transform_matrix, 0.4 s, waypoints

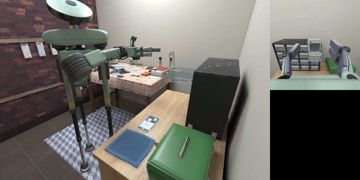R 420 429 365, 71 70 8, 71 -71 1, 90. Camera 1114 205 451, -91 15 -39, 17 98 -1
matrix: -0.067 0.706 0.705 0.420 -0.047 -0.708 0.704 0.429 0.997 0.014 0.081 0.365; gripper: 0.090

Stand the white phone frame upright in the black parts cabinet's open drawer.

done
